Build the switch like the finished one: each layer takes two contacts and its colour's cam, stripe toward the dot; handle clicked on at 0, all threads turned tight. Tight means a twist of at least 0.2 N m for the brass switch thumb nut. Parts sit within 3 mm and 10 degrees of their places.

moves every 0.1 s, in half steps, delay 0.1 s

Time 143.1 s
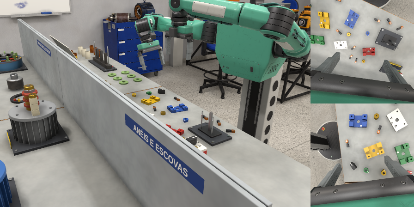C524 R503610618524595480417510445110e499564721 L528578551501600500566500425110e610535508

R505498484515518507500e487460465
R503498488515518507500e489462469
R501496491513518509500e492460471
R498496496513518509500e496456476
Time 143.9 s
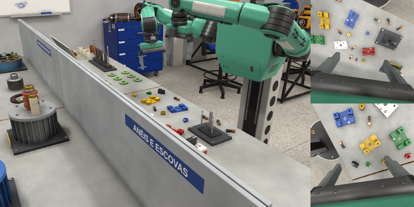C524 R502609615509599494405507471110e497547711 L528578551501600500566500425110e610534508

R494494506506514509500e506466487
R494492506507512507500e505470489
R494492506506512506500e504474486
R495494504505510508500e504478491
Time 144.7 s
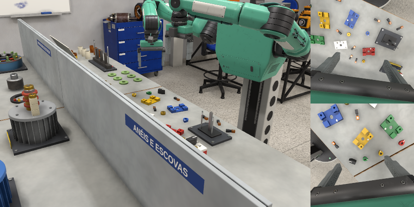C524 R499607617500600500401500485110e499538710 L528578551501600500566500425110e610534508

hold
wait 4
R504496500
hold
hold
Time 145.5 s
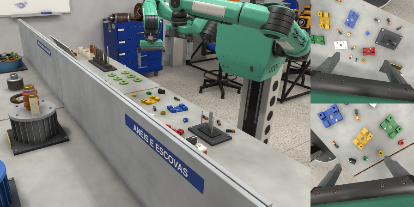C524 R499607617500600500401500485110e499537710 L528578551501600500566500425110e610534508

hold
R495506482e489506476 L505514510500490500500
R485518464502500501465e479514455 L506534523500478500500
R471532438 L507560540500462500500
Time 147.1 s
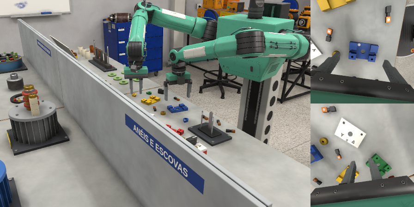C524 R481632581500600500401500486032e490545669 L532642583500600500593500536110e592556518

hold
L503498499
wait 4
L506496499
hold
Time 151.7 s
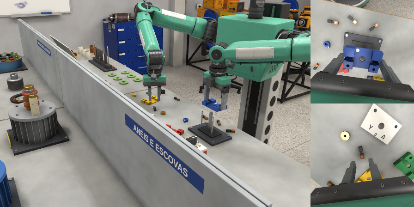C524 R503643586500600501401500486032e489546668 L565621522500600500552500415089e649551484

hold
L495504497498500496500
L487512491498500492500
R499500502 L485516493
L491516496499500497500
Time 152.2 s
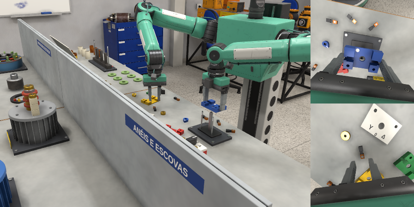C524 R503643586500600501401500486032e489546668 L563623521504600500552498415089e645552485

L498514499
L502510501
L502510501500500500500
L502512501
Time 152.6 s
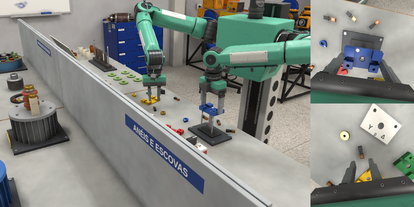C524 R503643586500600501401500486032e489546668 L562626521505600499552497415089e644553485

L500522500
R502500501 L500532500
R503506502 L502542501
R502516504e493524503 L501548503
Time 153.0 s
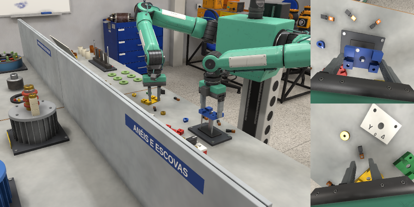C524 R503643586500600501401500486032e489547668 L562632520505600499552497415089e643557484

R501526506e491540503 L501550503
R500532504e491538499 L501550503501500503500e493522500
R501532503 L501546503501500506500
R502526501 L502536501501500506500
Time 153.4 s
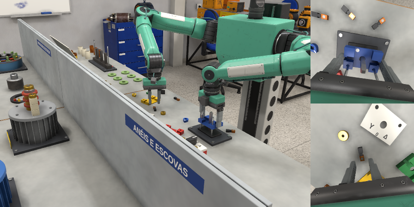C524 R503649587500600501401500486032e488553669 L562643520504600500552498415089e642562484

R502518501 L502524501501502506500
R502512501499500502468 L502514501502502504512
L502506501501500503500
hold
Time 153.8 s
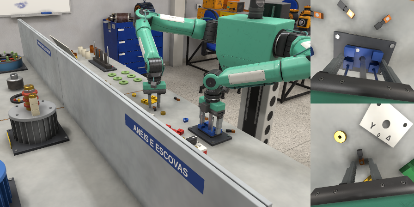C524 R503653587500600500401500486012e487555668 L562648520501600501552500414101e643564483

hold
R502496501 L502494501
R503482499 L502480501
R509464494 L502458501
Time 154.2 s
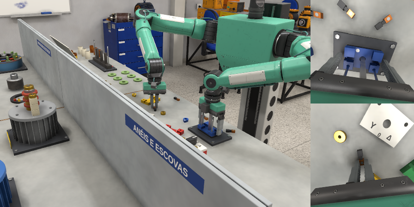C524 R503653587500600500401500486011e487554668 L562647520500600501552500415101e643564483

R528450475500496500500 L506428499
R549444453500490500500 L512406496500498500500
R566444435500486500500e515470429 L524394485500490500500e536448500
R574448426500484500500e520470418 L537394472500482500491e550448499
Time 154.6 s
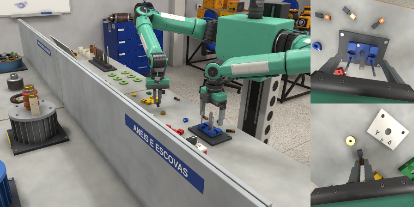C524 R510643580500600500402500481011e489549660 L564631520500600501553500415101e649555483

R578452424500482500500e523476413 L559414457500470500500
R579456422500480500500e526484412 L576444445500460500476
R580456421500480500500e532486411 L588478433500456500500
R580458421500480500500e537484414 L594504428500456500484
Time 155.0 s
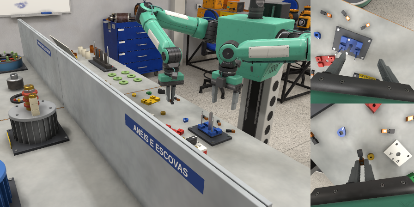C524 R526633563500600501405500468011e495544641 L577616509500600500572501430077e668550482

R579458422498482499500 L597518427498456499500
R578458424498482499500 L596520429498456499485
R577464426498482499500 L598520430501454498500
R572478430500482500500 L596520429500456500500e597528520
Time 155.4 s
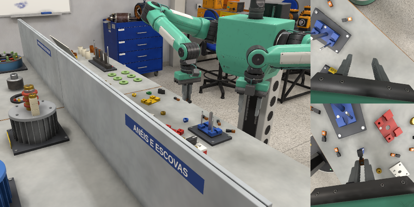C524 R543624546500600501411500455011e505541623 L597620493500600500591500458046e692557484

R558502444500488500500 L596522429498456499500e594524525
R539528461498492499500 L593522429498456499500
R518556483 L584526437498458499500
R505570496 L573530447498464499497
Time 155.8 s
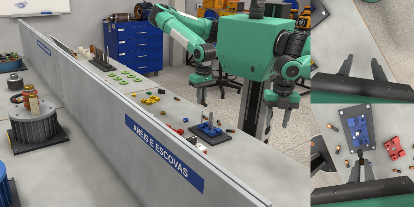C524 R554627534500600501415500448011e511546612 L618625478500600500599500489046e711563489

R499564502 L550532463500474500500
R498542503 L527528480500486500500
R500520504 L510516495498494499500
hold
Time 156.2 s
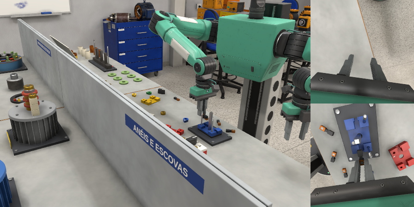C524 R554639534500600500415500448011e511552610 L627632470500600500600500506043e717567492

hold
hold
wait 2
R499498502
R498498503
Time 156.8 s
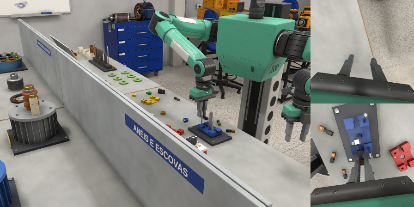C524 R554639534500600500415500448011e511552610 L627632471500600500600500506043e717566492

L498496503
hold
hold
hold
R501504498
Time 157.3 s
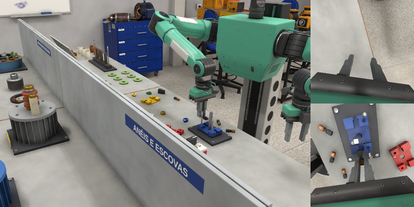C524 R554639534500600500415500448011e511552611 L627632471500600500600500506043e717566492

R500512496
R499518494500498500500
R499516497e507508490
R500512500 L501498503
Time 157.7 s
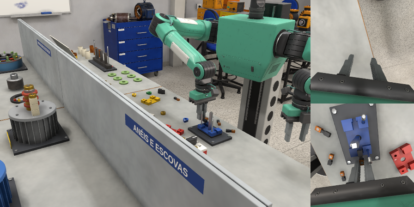C524 R553643533500600500415500447011e511554609 L627632471500600500600500506043e717566492

R502510501499500502500
R501514503
R501516503
R499514502
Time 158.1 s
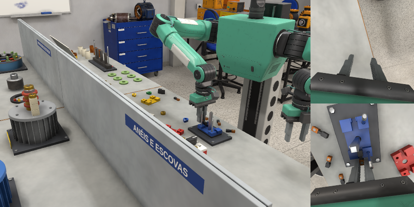C524 R554646533500600500415500447011e512555608 L627632471500600500600500506043e717566492

R501510503500500500512
R501506503
hold
hold
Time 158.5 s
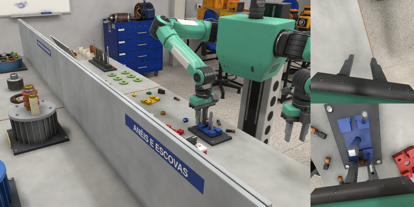C524 R554648533500600500415500447023e512556608 L627632471500600500600500506043e717566492

R501494503
R501476506
R504458512500500500503
R517452537500502500500
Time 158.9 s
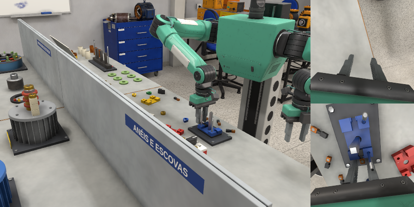C524 R554643533500600500415500447023e511553609 L627632471500600500600500506043e717566492

R532458568500504500509
R543478592500506500500
R545500596500506500500e486474529
R533520571
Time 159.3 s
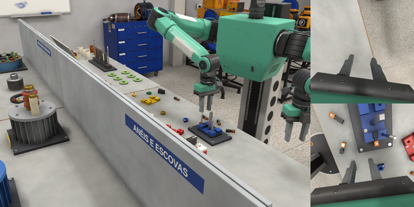C524 R562639550499600500413499450032e508546616 L627632471500600500600500506043e717566492

R519528541501504498500
R508522517
hold
R501498503
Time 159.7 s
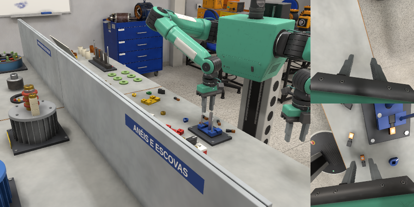C524 R564643555500600500413500452032e507547616 L627632471500600500600500506043e717566492

hold
R501500503
R500512500
R500526500
R499536502
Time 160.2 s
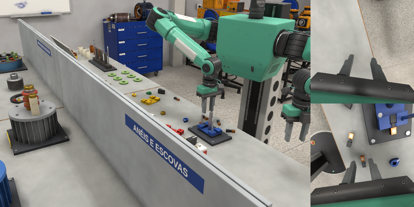C524 R564645555500600500413500452032e507549616 L627632471500600500600500506043e717566492

R501540503
R501532503
R501520503499500502468
R501510503
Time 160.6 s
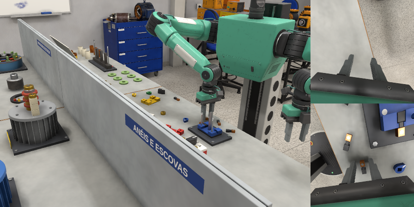C524 R564652555500600500413500451023e508553614 L627632471500600500600500506043e717566492

hold
hold
R499496502
R500478500
R499456497
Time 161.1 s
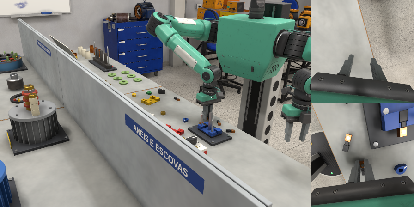C524 R564652555499600500413500451011e508552614 L627632471500600500600500506043e717566492

R504426483e506462506
R505406463e517454496
R507404433500498500500e530460479
R510414411500496500500
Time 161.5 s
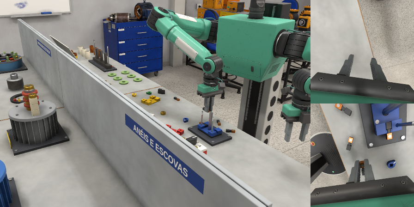C524 R565636549499600500413499451011e511543613 L627632471500600500600500506043e717566492

R512430393500496500500
R512444386
R513458384498496499500
R512472389
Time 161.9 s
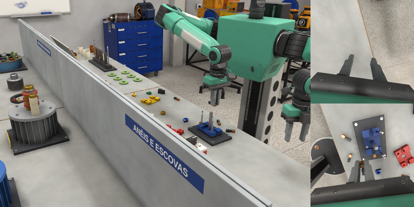C524 R567622525500600501414500449011e523544601 L627632471500600500600500506043e717566492

R509502416
R505534444499498502500
R501568472
R500588493
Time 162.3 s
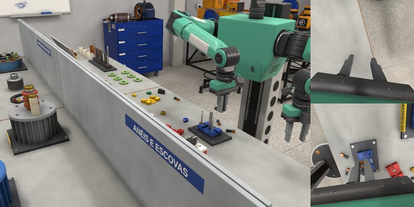C524 R569625508500600501415500448011e532552591 L627632471500600500600500506043e717566492

R498578503
R499554502
R501526503
hold
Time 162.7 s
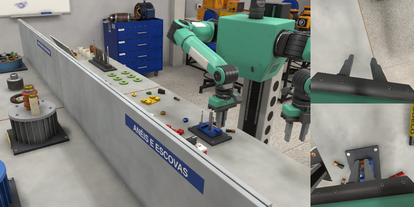C524 R569640508500600501415500448011e532559590 L627632471500600500600500506043e717566492

hold
hold
R498502503
R498506503
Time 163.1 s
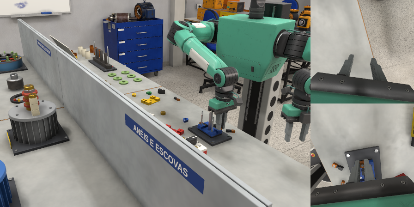C524 R569640508500600500415500447011e532559590 L627632471500600500600500506043e717566492

R497508505
R498510503498498499500
R500518504
R501524503
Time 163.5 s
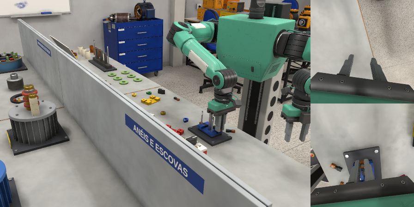C524 R568643508500600500415500447011e531561590 L627632471500600500600500506043e717566492

R501520503
R501512503500500500512
R501504503
R501500503
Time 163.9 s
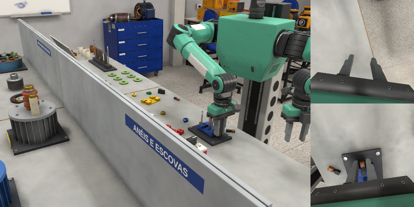C524 R568647508500600500415500447023e532563590 L627632471500600500600500506043e717566492

hold
R501494503 L501496503
R501480503 L496486507
R501458503 L490476512
R500426504 L475470527
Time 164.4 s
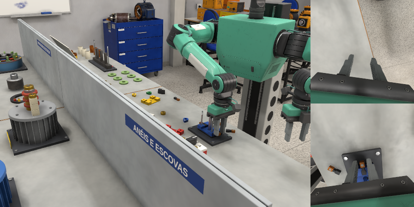C524 R569645508500600500415500447023e531561590 L626630471500600500600500506043e716566492

R498400506e501442510 L459470540
R492386512 L445476555
R486384522 L434480565e441470476
R471398545 L429486569
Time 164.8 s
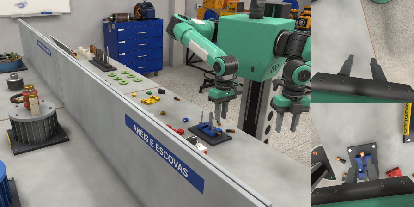C524 R567624510500600500415500447023e529547594 L617625480500600500600500506043e707562488

R454420568500498500503 L428488570
R439456587500494500500 L427492572502500501500
R431488599500492500517 L428492570
R428508604502494501500 L428492570e414476485
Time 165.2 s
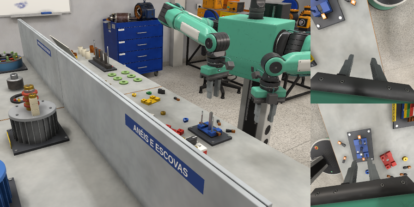C524 R557610524500600499417499444036e515539610 L601623495501600500600499506043e690557483

R430516605502494501517 L428492570e409474489
R430518605500492500500 L429490569e406478494
R428518604501492498517 L429492569e407486497
R428518604503494499500 L428492570e403484502
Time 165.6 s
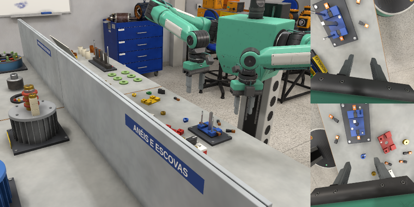C524 R542613546500600499420499440070e501539632 L586622509501600500600499506043e671552482

R428518604502494501517 L428492570e402484508
R428516604500492500500e461510608 L429492569e403486513
R428516604500492500516e468514612 L428492570e401490517
R429516602500494500500e473518611 L428490570e405490522
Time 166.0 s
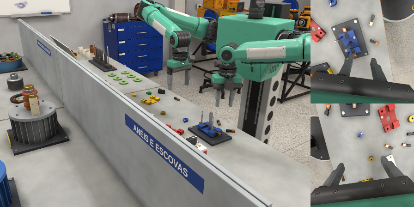C524 R526617568500600499423500436104e492541656 L570620523501600500600499506043e650548484

R428518604502494501500e481524614 L430492571e404492526
R429518602502494501500e488526614 L429494569e407496530
R432520601502492501500e494530613 L430500567e411500535
R432532597500492500500e501534605 L435516563e414508537
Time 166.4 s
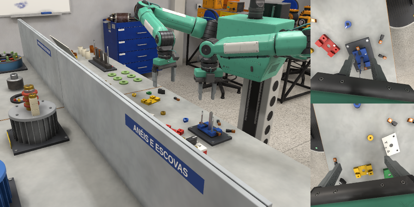C524 R511621590500600499426500432110e489546681 L555619538501600500600499506043e630547491

R440548590500494500500 L440536559e421520534
R453566569502496501500 L451558547e431534529
R468578546502496501500 L464572534e444542523
R485568523 L481574519e461544515
